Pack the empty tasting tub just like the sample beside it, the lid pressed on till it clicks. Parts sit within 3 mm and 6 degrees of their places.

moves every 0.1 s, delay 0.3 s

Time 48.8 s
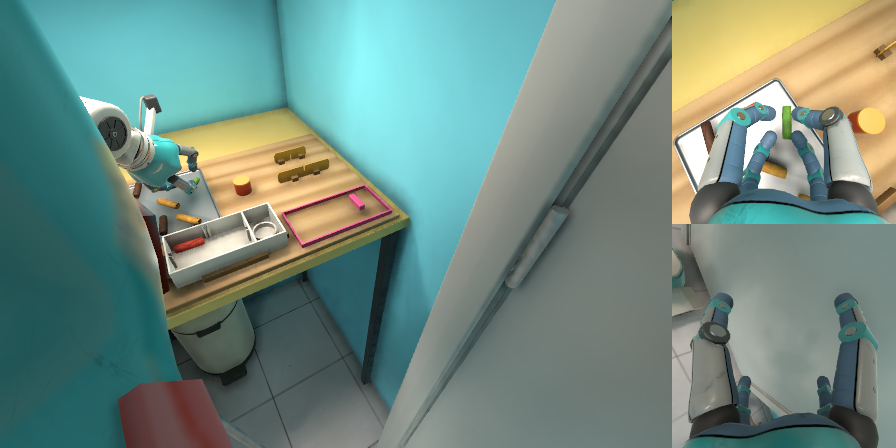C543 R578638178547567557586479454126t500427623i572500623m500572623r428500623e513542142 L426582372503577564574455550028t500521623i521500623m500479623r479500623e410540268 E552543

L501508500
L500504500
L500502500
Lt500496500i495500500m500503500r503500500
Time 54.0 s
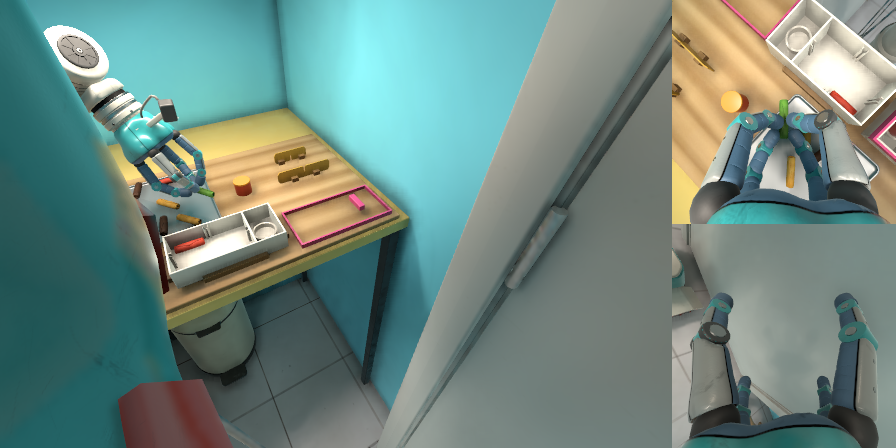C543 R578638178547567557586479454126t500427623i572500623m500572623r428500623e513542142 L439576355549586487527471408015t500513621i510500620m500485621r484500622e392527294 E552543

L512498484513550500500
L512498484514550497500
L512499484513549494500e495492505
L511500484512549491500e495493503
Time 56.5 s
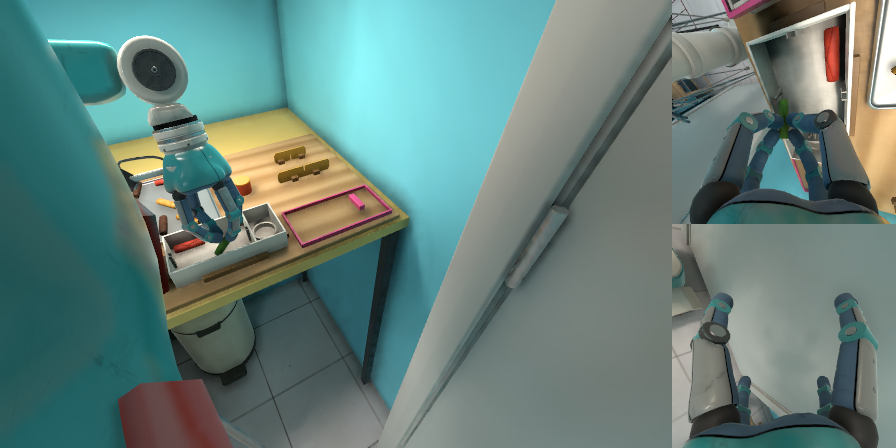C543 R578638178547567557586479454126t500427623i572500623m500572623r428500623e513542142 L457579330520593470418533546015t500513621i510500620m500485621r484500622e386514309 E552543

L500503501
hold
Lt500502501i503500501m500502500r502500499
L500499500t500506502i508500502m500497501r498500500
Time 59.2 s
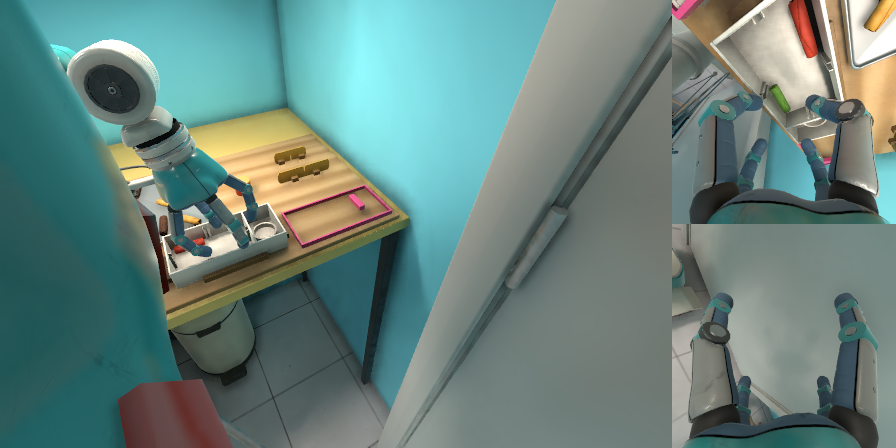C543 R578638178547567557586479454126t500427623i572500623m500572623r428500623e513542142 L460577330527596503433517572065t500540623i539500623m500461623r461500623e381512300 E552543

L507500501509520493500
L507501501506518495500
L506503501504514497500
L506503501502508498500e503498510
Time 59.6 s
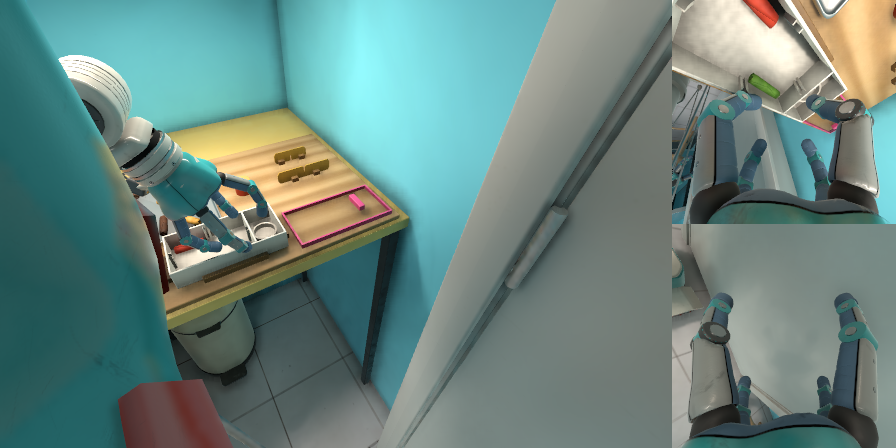C543 R578638178547567557586479454126t500427623i572500623m500572623r428500623e513542142 L464576330543589515459504591066t500540623i540500623m500461623r460500623e377507297 E552543

L504502501500503499500e503503503
L502502500
L501502500
hold
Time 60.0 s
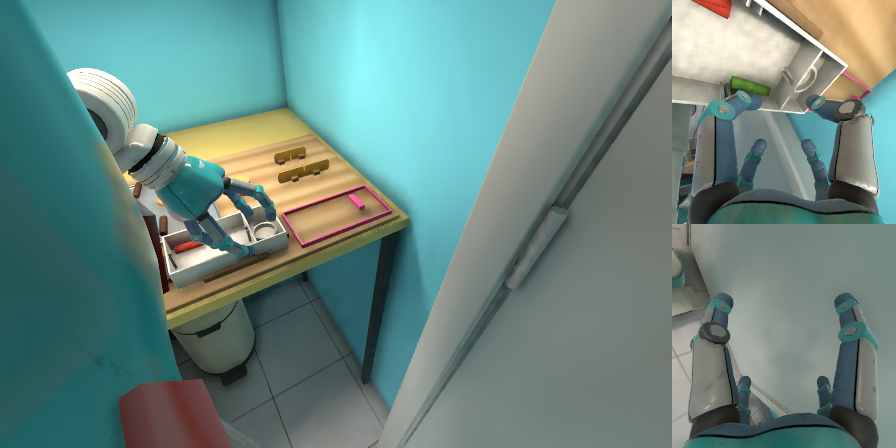C543 R578638178547567557586479454126t500427623i572500623m500572623r428500623e513542142 L466577331551585511479500598066t500540623i540500623m500461623r460500623e377503303 E552543

hold
hold
L500504500
L500508499501500500500
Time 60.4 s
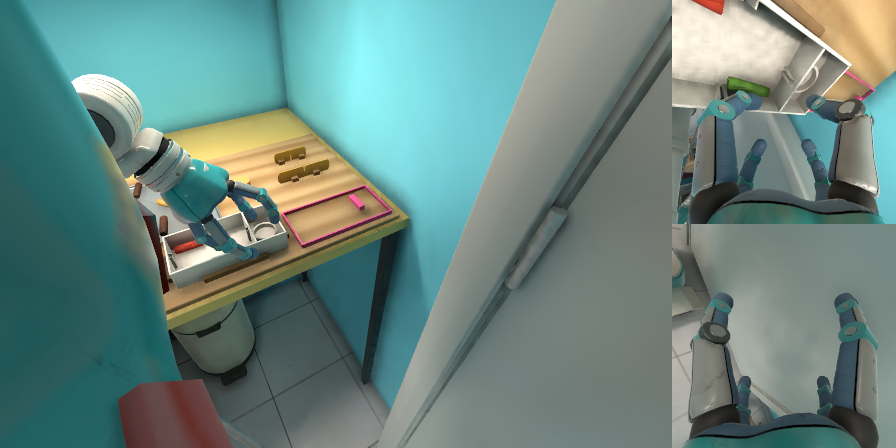C543 R578638178547567557586479454126t500427623i572500623m500572623r428500623e513542142 L467578331551585510480500598066t500540623i540500623m500461623r460500623e377504303 E552543

L501507499
L500503500
hold
L500501500
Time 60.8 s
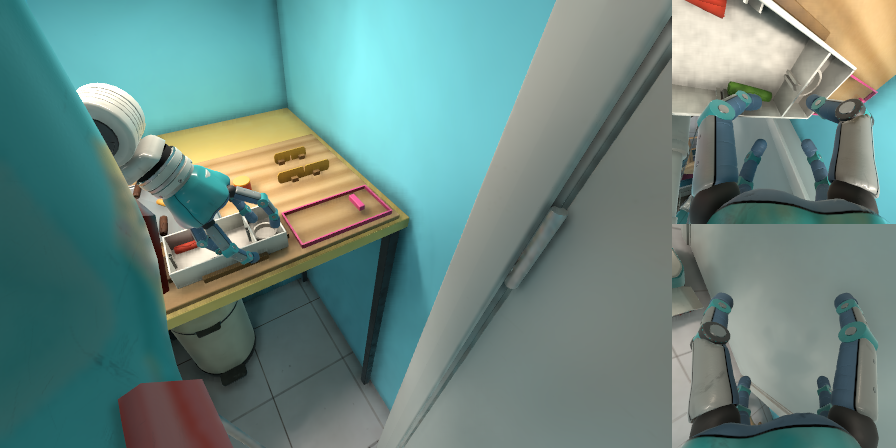C543 R578638178547567557586479454126t500427623i572500623m500572623r428500623e513542142 L467581330551585511480500598066t500540623i540500623m500461623r460500623e378505303 E552543

L501500501i502500501
L502500502500499500500
L502500503i503500501
L502500502
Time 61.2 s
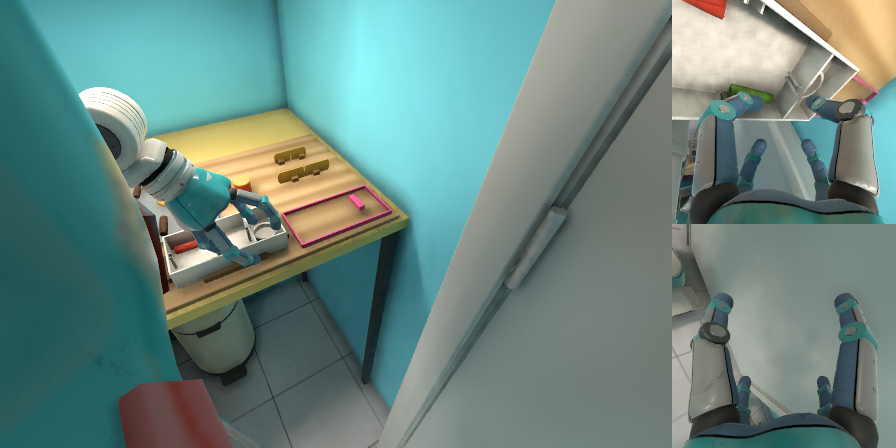C543 R578638178547567557586479454126t500427623i572500623m500572623r428500623e513542142 L467581331551585511480500598066t500540623i538500622m500461623r460500623e378506302 E552543

L500499501i504500501
hold
Li504500501
Li504500501
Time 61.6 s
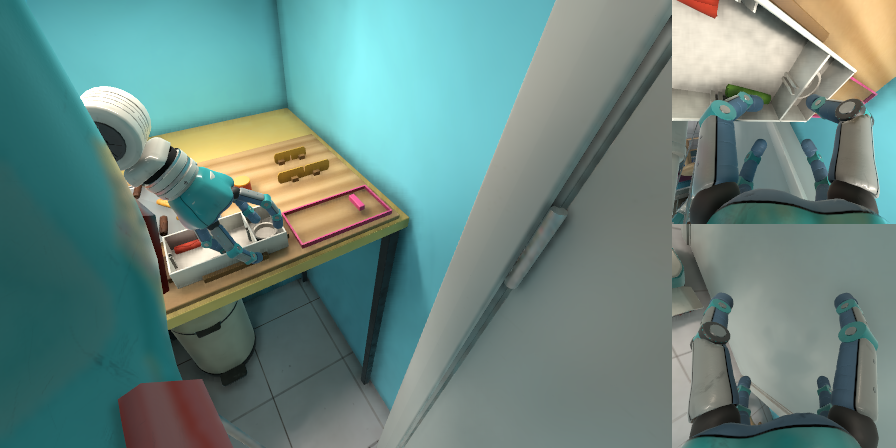C543 R578638178547567557586479454126t500427623i572500623m500572623r428500623e513542142 L468581331551585511479500598066t500540623i538500623m500461623r460500623e379507303 E552543

L500497500
L500494500i505500501
L500492500
L500491500i499500499
L500493500
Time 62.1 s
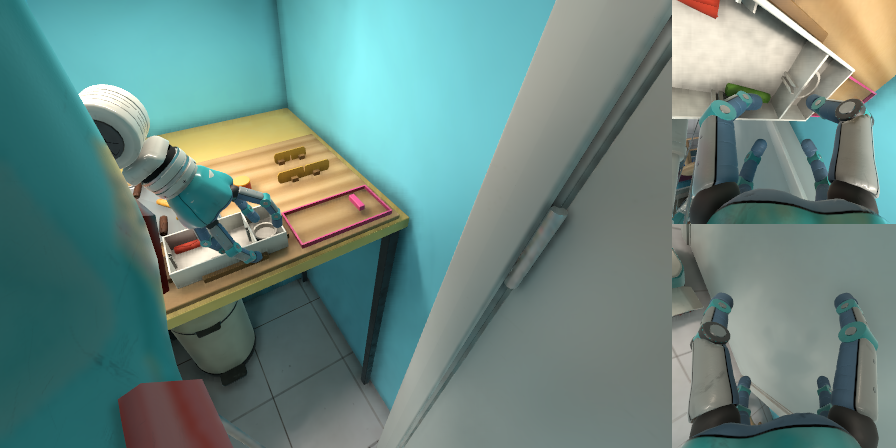C543 R578638178547567557586479454126t500427623i572500623m500572623r428500623e513542142 L468581331551585511479500598066t500540623i541500624m500461623r460500623e378506303 E552543

Li497500499
hold
hold
hold
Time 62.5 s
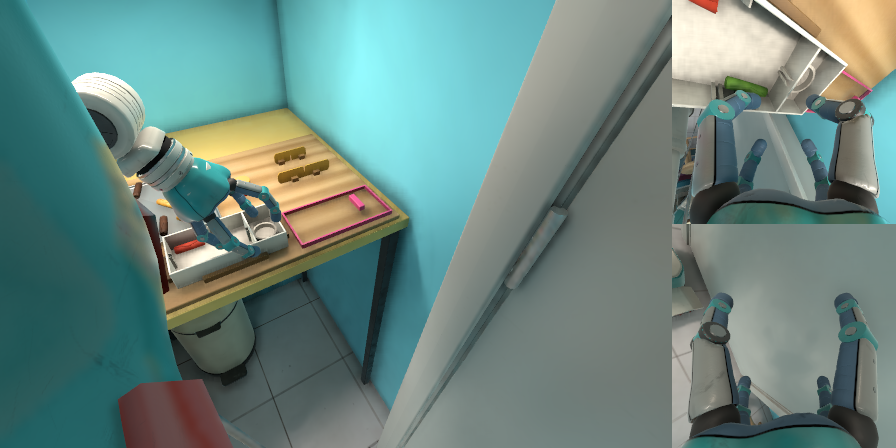C543 R578638178547567557586479454126t500427623i572500623m500572623r428500623e513542142 L468578331551585511479500598066t500540623i541500623m500461623r460500623e377505303 E552543

L500496500
L500492501499499500500
L502487503498491500500
L505485506496483499500
L505497508496480498500e507526478
L505511509496482498500e511530479
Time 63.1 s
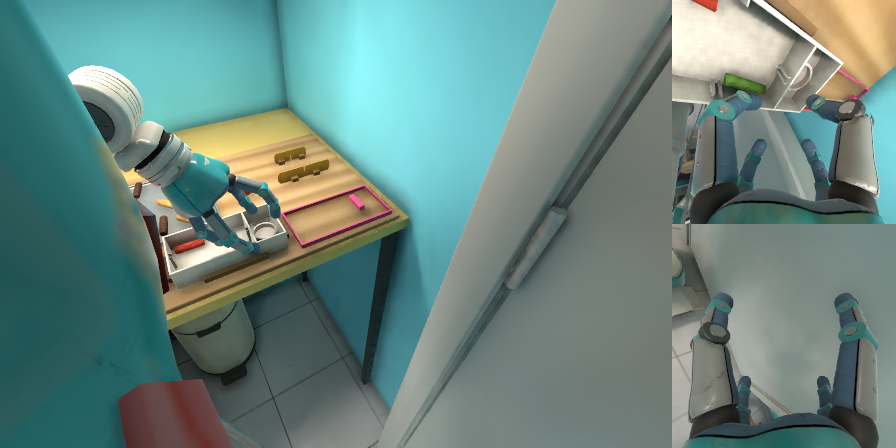C543 R578638178547567557586479454126t500427623i572500623m500572623r428500623e513542142 L468576332550586512477500597066t500540623i540500623m500461623r460500623e377504304 E552543

L503514506498490499500
L501508502
L500503500
L500500499500500500500
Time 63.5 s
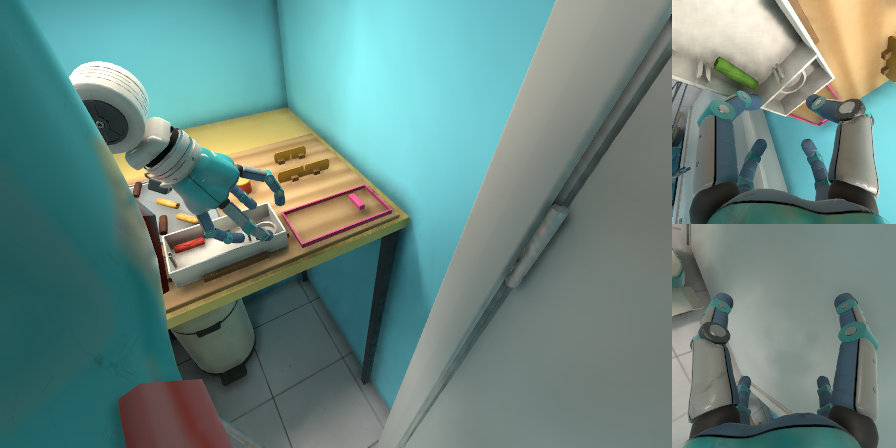C543 R578637178547567557586479454126t500427623i572500623m500572623r428500623e513542142 L470576335548585520452506588066t500540623i540500623m500461623r460500623e380513296 E552543

hold
hold
L501503500500499500500
L502507500
L501507500
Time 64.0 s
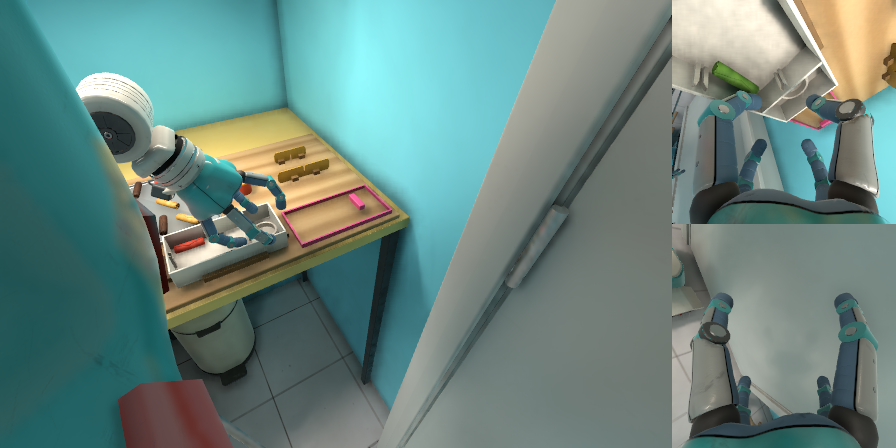C543 R578637178547567557586479454126t500427623i572500623m500572623r428500623e513542142 L470578335548585521452506587066t500540623i540500623m500461623r460500623e381515295 E552543

L500504500
hold
hold
L501500501i502500501
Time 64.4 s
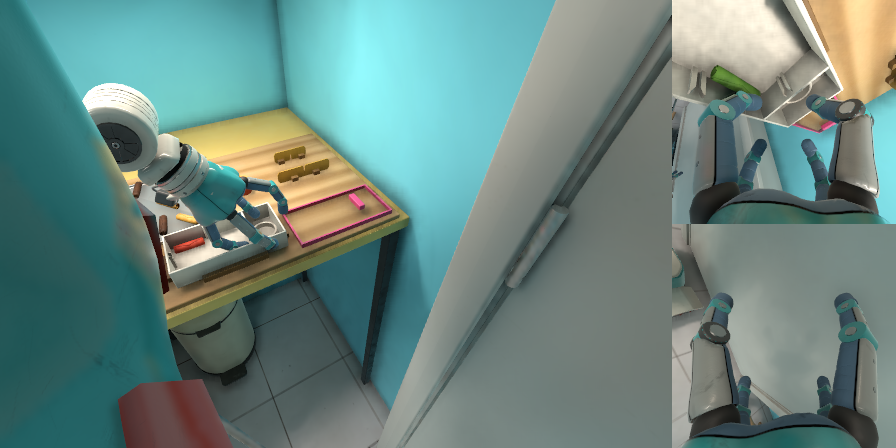C543 R578637178547567557586479454126t500427623i572500623m500572623r428500623e513542142 L470581335548585521451506587066t500540623i539500623m500461623r460500623e382516294 E552543

L501500502
L502500503i503500501
hold
L500499501
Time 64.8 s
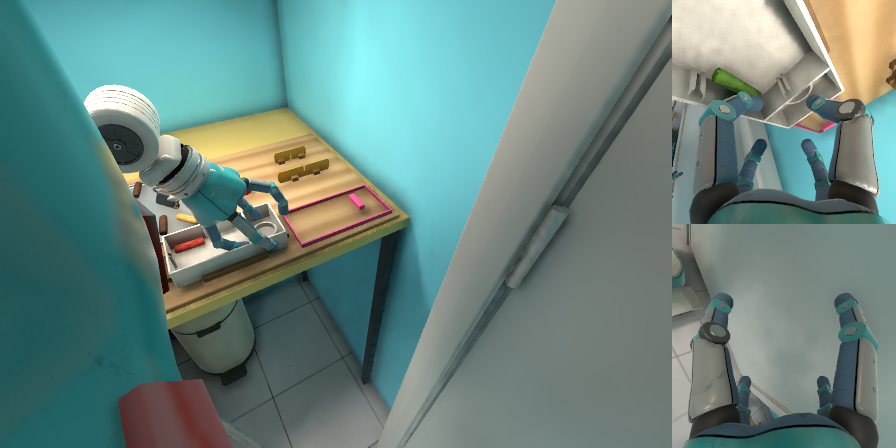C543 R578638178547567557586479454126t500427623i572500623m500572623r428500623e513542142 L471581336548585521451506587066t500540623i538500623m500461623r460500623e382516294 E552543

L498499500i504500501
hold
L499499500i504500500
L499497500
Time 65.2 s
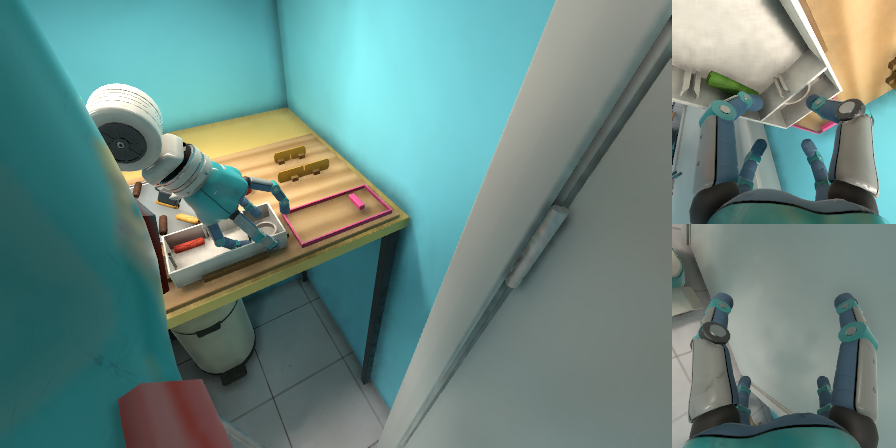C543 R578638178547567557586479454126t500427623i572500623m500572623r428500623e513542142 L471581336548585521451506587066t500540623i539500623m500461623r460500623e382516295 E552543

L500494500
L500491500i502500500
L500491500i499500500
L500494500i498500500
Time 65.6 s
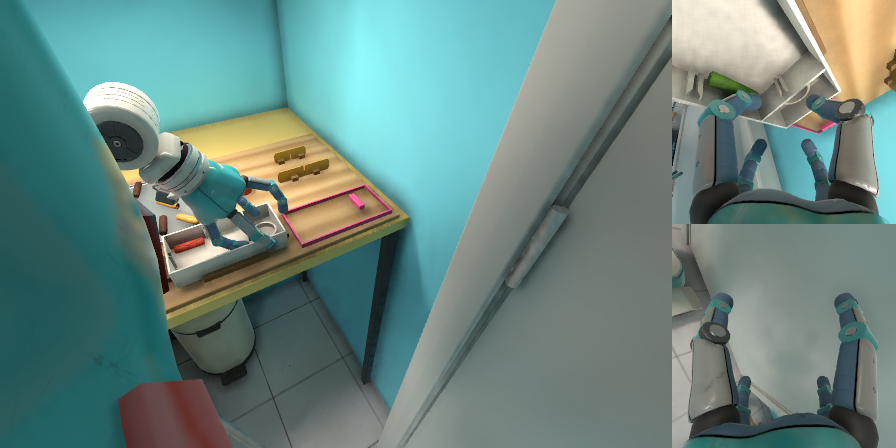C543 R578637178547567557586479454126t500427623i572500623m500572623r428500623e513542142 L470580336548585521451506587066t500540623i541500623m500461623r460500623e382516295 E552543

hold
hold
hold
hold
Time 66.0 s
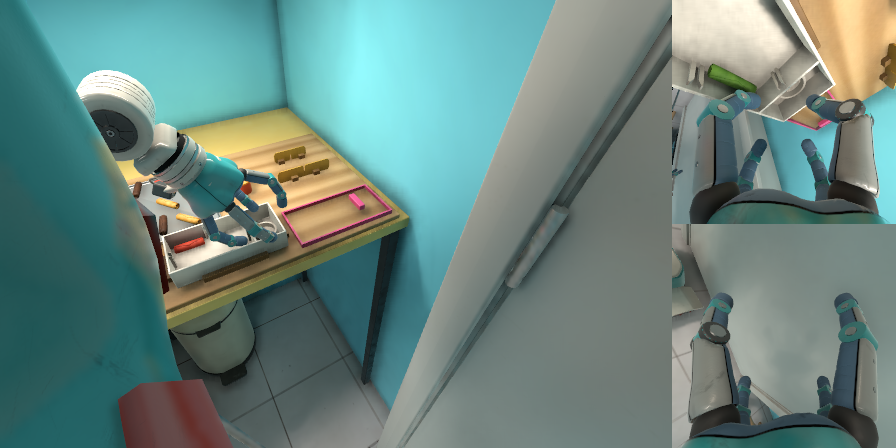C543 R578637178547567557586479454126t500427623i572500623m500572623r428500623e513542142 L470578336548585521451506587066t500540623i541500623m500461623r460500623e381515296 E552543

L500496500
L500492499500501500500
L498489495502509501500
L496490492503518502500e490476517
L495499490504521501500
L495509491503518501500
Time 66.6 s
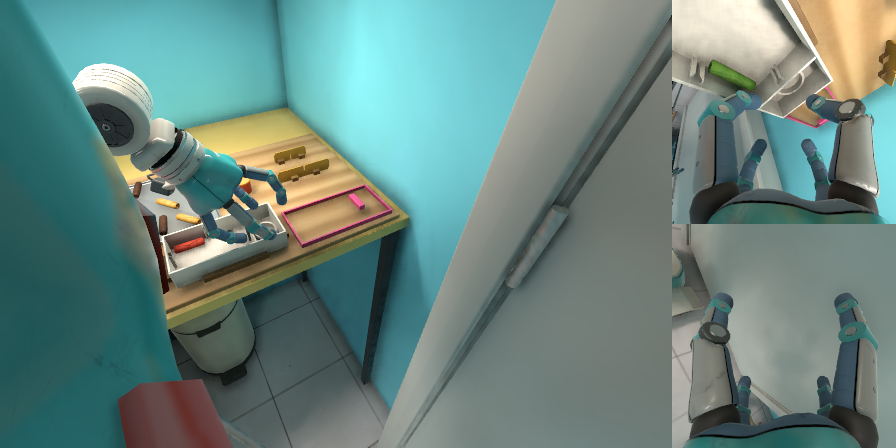C543 R578637178547567557586479454126t500427623i572500623m500572623r428500623e513542142 L470576336548585520453506588066t500540623i540500623m500461623r460500623e381514296 E552543

L496511494502511501500
L498506498
L500502499
hold
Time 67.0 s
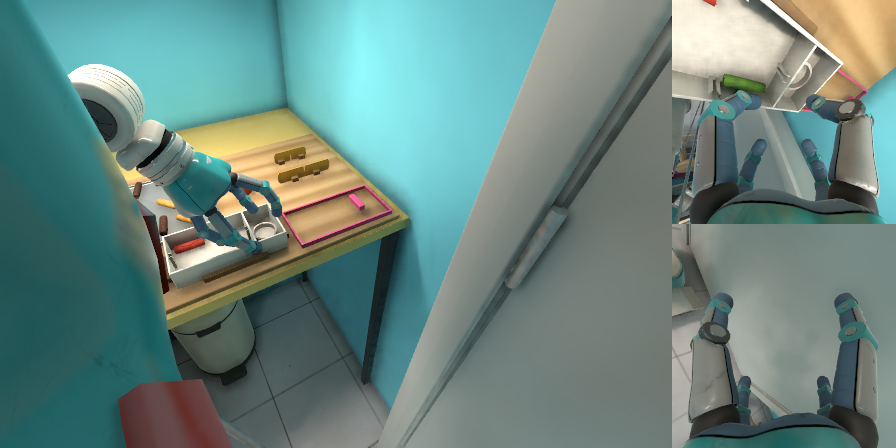C543 R578638178547567557586479454126t500427623i572500623m500572623r428500623e513542142 L468577332551586511478501598066t500540623i540500623m500461623r460500623e378505303 E552543

hold
hold
L500503499
L499507498500499499500
L499507499
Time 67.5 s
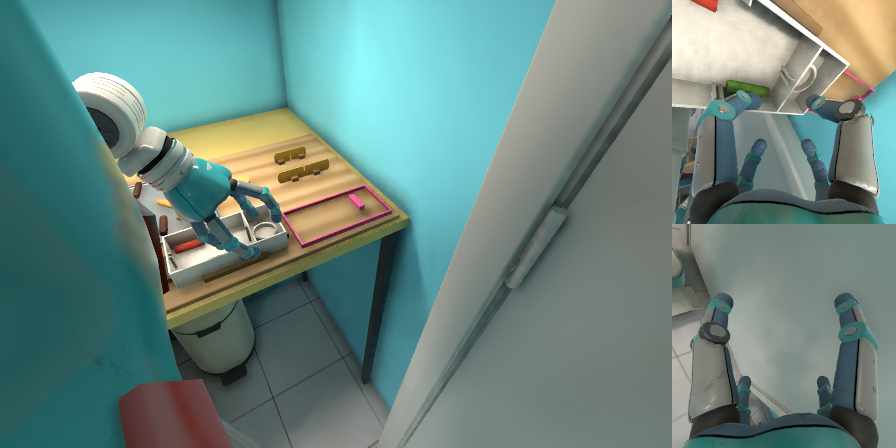C543 R578638178547567557586479454126t500427623i572500623m500572623r428500623e513542142 L468578331551586510479500598066t500540623i540500623m500461623r460500623e378505304 E552543

L500504500
hold
hold
L499500501
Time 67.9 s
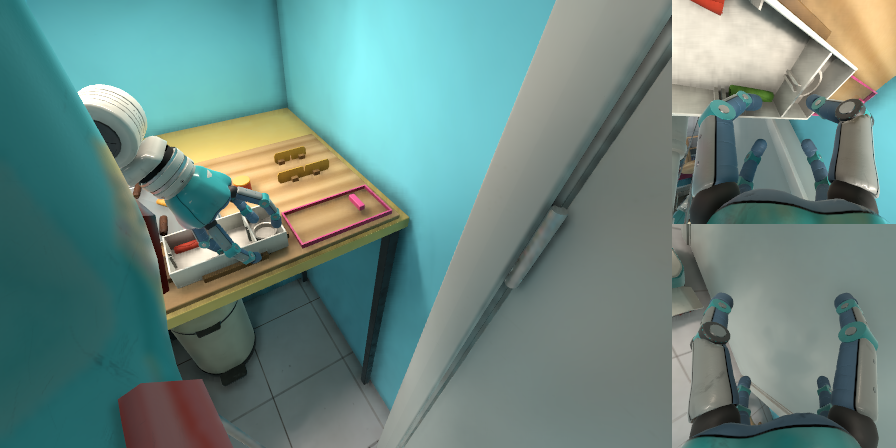C543 R578638178547567557586479454126t500427623i572500623m500572623r428500623e513542142 L468581331551585511479500598066t500540623i539500623m500461623r460500623e378506303 E552543

L498500503
L498500504i503500501
L498499503
L499499502i504500501
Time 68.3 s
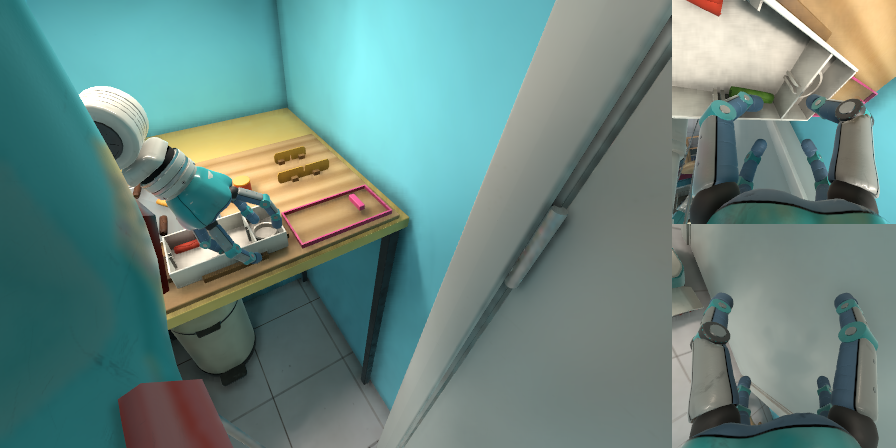C543 R578638178547567557586479454126t500427623i572500623m500572623r428500623e513542142 L468581331551585511479500598066t500540623i538500623m500461623r460500623e378506303 E552543

Li504500500
L500497500i504500500
L500494500i505500500
L501491500i502500500
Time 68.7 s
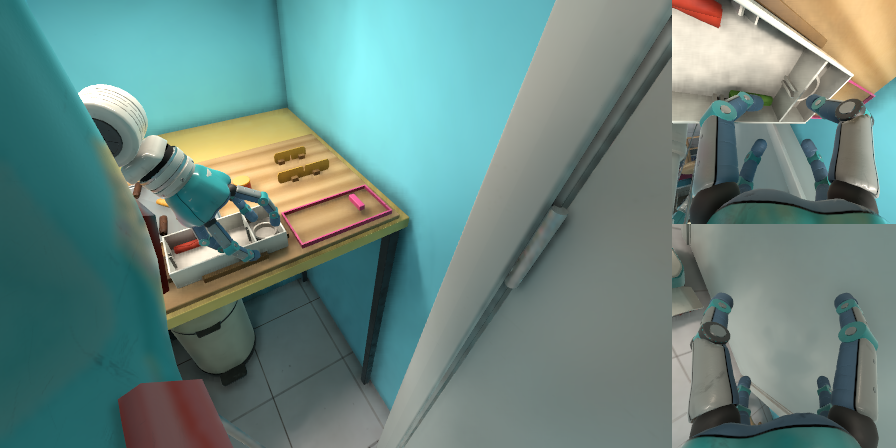C543 R578638178547567557586479454126t500427623i572500623m500572623r428500623e513542142 L467581332551585511479500598066t500540623i538500623m500461623r460500623e378505304 E552543

L501490500i499500500
L500493500
Li498500500
hold
